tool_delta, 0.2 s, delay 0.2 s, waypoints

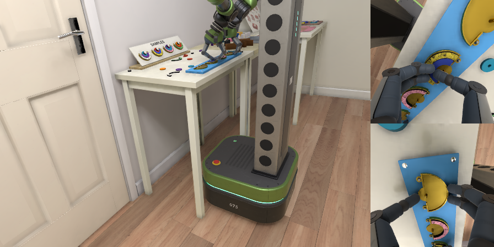R 226 272 1427, 1 100 0, 82 0 -57, 48, tips 0 -31 129, 12 35 134, -12 35 134. L 125 268 1257, -1 100 0, -100 -1 7, 1, tips 0 10 128, 12 -4 126, -12 -11 131. Base. Camera 1087, -4 44 90, 100 9 0

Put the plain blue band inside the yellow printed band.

R501499492500500500502t500503500i500501502m500501502 L499500492500500500508t500506501i500493501m500492501 B500500500
